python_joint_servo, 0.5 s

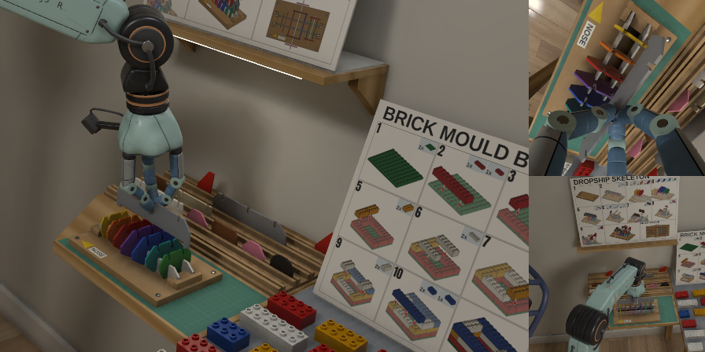R joints 1 6 92 4 63 -33, 508 3 860, 10 5 -99, 86 50 11, 0, tips 0 -9 146, 4 3 146, -5 3 145. Torso joints 23. Base. Camera 338 -958 1322, 31 87 -39, 95 -29 10
arm.servo_j([0.023, 0.101, 1.605, 0.063, 1.093, -0.575])
arm.gripper.move(0.000)
arm.move_thumb(0.000, -0.009, 0.146)
arm.move_index(0.004, 0.003, 0.146)
arm.move_middle(-0.005, 0.003, 0.145)
torso.move(0.023)
base.move(0.000, 0.000, 0.000)

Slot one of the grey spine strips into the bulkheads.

arm.servo_j([0.022, 0.110, 1.630, 0.064, 1.060, -0.576])
arm.gripper.move(0.045)
arm.move_thumb(0.000, 0.022, 0.122)
arm.move_index(-0.031, -0.018, 0.107)
arm.move_middle(0.030, -0.017, 0.109)
